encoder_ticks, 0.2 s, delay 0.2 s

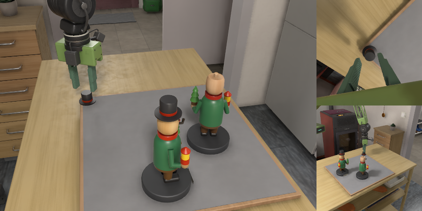R joints -13 49 112 -1 19 -27, 788 161 876, 0 -1 -100, 64 -76 0, 45. Torso joints 736. Camera 576 -571 1319, 44 70 -56, 85 -53 0
1905,2603,3321,2038,2269,1744,45,736

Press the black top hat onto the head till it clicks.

1910,2627,3320,2064,2245,1714,45,736
